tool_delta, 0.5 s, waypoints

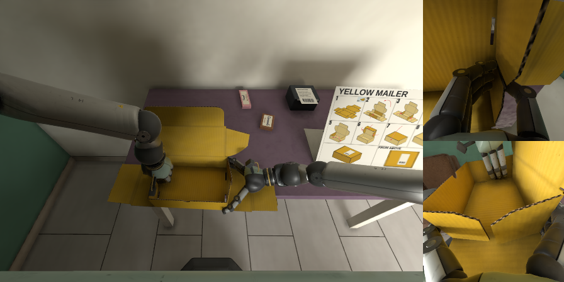R 36 621 296, -94 34 3, 5 6 100, 126, tips 0 -99 128, 23 94 134, 0 91 136, -23 92 135. L -191 635 332, -12 97 19, -99 -13 4, 0, tips 0 10 144, 23 -3 144, 0 -5 145, -23 -7 145. Base. Head 0 52. Camera 661, 0 79 61, 100 0 0

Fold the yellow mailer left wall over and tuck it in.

R501500502501500503500t500501501i500498500m500499501r500496502 L499500501500500500500t500480490i500506498m500508497r500510496 B500500500
